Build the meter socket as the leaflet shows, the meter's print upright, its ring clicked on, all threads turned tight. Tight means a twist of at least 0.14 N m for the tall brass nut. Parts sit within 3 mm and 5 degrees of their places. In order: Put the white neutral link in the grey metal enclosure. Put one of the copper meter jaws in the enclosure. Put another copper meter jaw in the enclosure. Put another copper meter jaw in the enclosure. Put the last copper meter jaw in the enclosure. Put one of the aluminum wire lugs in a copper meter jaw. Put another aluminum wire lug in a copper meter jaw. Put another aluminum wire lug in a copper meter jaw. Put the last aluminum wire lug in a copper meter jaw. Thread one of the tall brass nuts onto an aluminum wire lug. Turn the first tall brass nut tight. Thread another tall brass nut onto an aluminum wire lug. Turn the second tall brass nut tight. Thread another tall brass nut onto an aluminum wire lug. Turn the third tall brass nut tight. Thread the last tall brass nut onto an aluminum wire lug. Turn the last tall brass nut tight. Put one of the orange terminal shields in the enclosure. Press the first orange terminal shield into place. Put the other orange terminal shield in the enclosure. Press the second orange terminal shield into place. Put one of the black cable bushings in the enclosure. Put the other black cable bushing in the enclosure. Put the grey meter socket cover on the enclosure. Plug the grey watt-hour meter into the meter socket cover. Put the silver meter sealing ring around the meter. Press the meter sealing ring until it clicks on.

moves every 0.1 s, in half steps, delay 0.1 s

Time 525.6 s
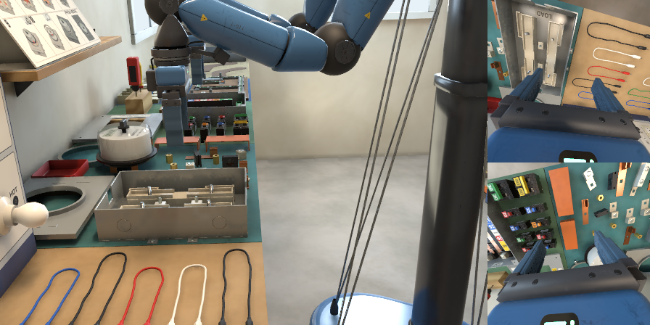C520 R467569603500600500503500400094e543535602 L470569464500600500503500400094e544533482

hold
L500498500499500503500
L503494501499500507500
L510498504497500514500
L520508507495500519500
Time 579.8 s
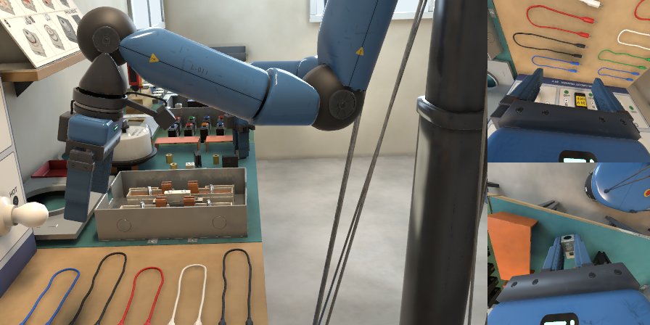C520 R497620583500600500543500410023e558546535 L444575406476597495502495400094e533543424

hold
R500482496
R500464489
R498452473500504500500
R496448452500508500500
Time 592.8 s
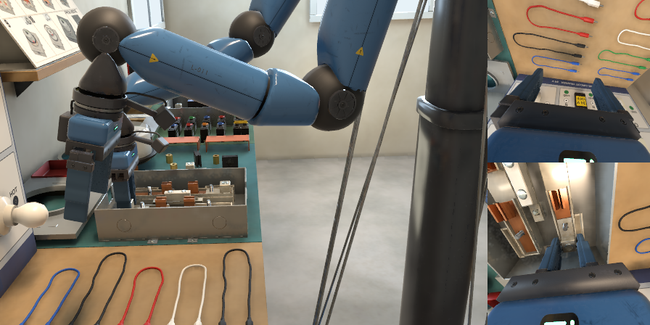C520 R437612480500600500500500400032e506528513 L444575406476597495502495400094e532543424

R501466502
R503462512500498500500
R509464527500498500505
R513470549500498500500
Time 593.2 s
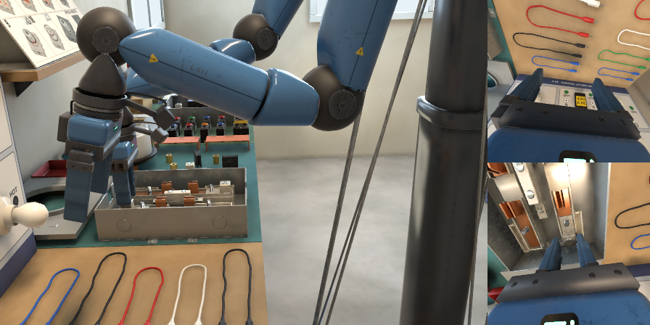C520 R438606481500600500501500400032e508530515 L444575406476597495502495400094e532543424

R520480570
R524488585500498500500
R525494594
R526498595502498499500
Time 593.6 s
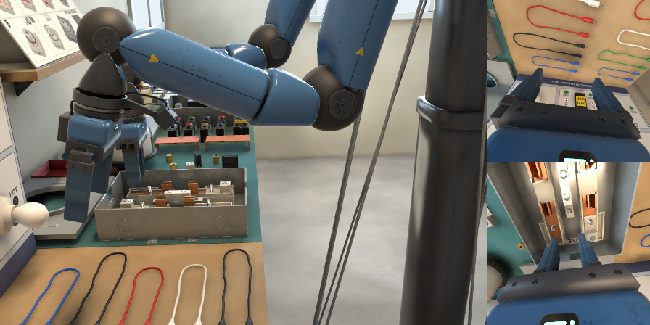C520 R442601495500600500502500400037e517537523 L444575406476597495502495400094e532543424

R526500597502496499500
R526502595
R526504595
R526510595502498499500
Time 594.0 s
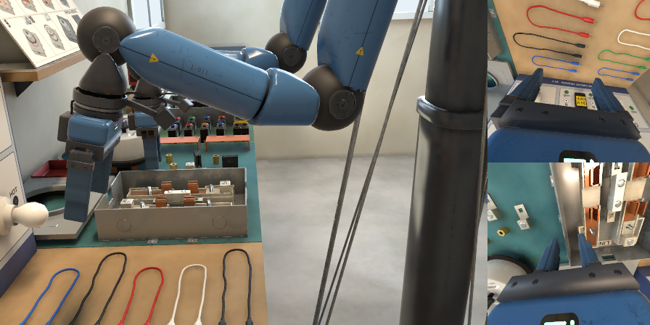C520 R447601517500600500504500400037e526542532 L444575406476597495502495400094e532543424

R524516592
R521524578500498500500
R516530560
R511532537
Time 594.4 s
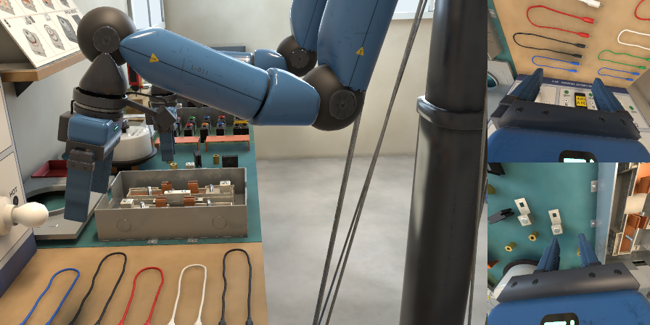C520 R452603535500600500505500400037e533544537 L444575406476597495502495400094e533543424

R504528516502500499500
R502518506
R499508503
R500504500
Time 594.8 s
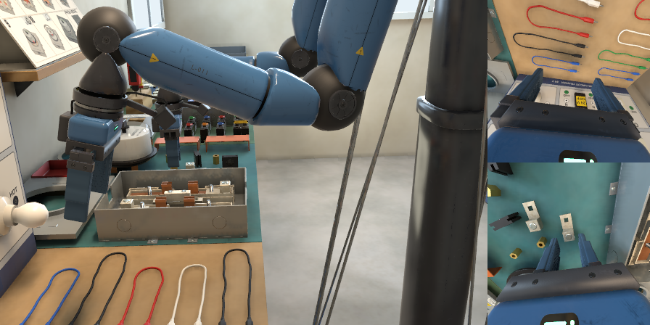C520 R454610542500600500506500400037e533544538 L444575406476597495502495400094e533543424

hold
hold
hold
R499510498
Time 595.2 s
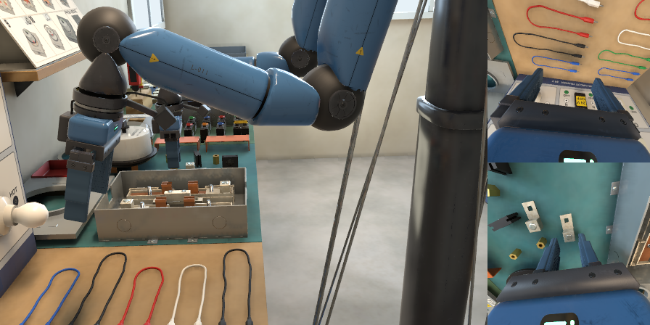C520 R454611542500600500506500400037e533544538 L444575406476597495502495400094e533543424

R497524497
R497530499
R500532500
R500528500
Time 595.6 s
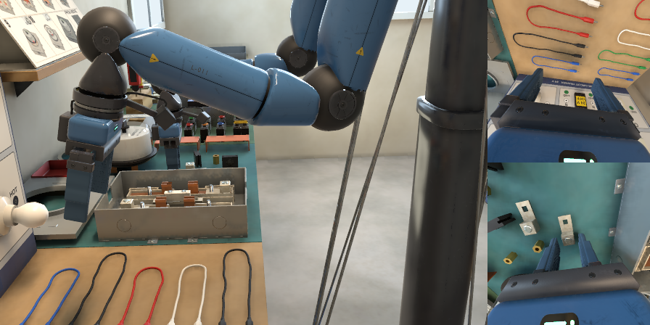C520 R454616541500600500506500400037e532544538 L444575406476597495502495400094e533543424

R500522500
R500512500
hold
hold
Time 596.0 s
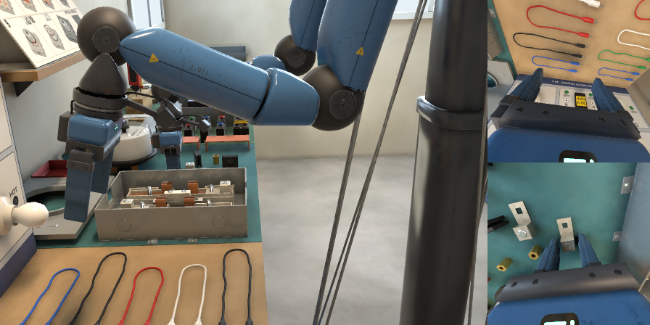C520 R454620541500600500506500400037e531543538 L444575406476597495502495400094e533543424

R502500499500500500462
hold
hold
R500498500
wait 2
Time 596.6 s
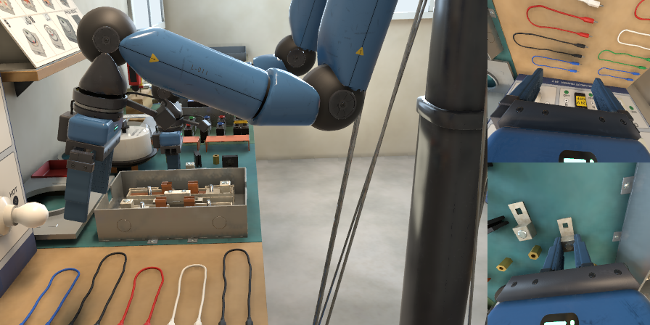C520 R454620541500600500506500400023e531543538 L444575406476597495502495400094e533543424

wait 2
R500488500500488500500
R500476500500472500500
R503466497500456500500
R504460494500444500500
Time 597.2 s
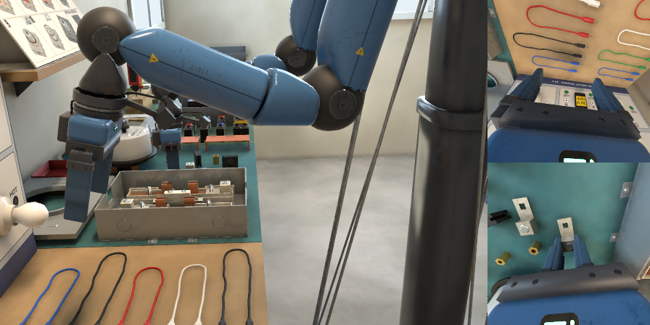C520 R454618541500600500516500401022e532543538 L444575406476597495502495400094e533543424

R506458489500436500500
R508458484500432500500
R513460478500432500500
R517464474500432500500
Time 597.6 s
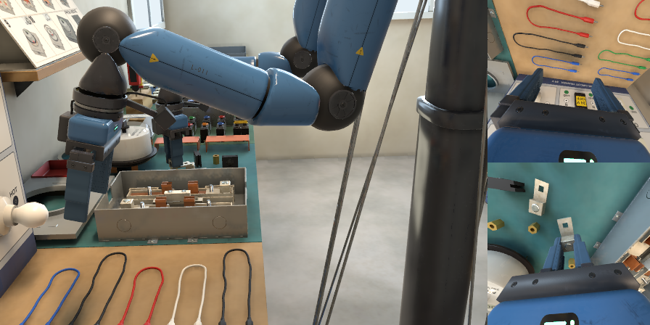C520 R455609539500600500560500420022e535544537 L444575406476597495502495400094e533543424

R521468466500432500500
R525472455499432498500
R533478443499432498500
R538482433500432500500
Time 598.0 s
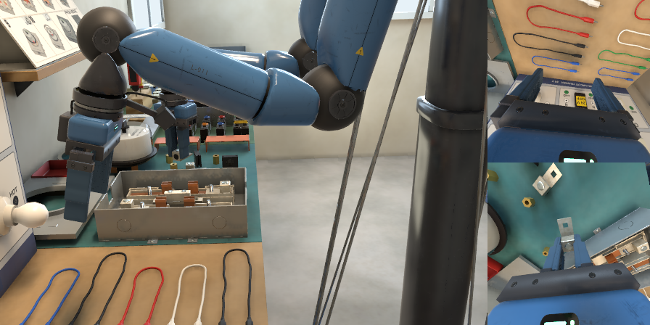C520 R460601531500600500592500461022e539545536 L444575406476597495502495400094e532543424

R545488424500434500500
R548492416500434500500
R550494415499432498500
R547496419499432498500
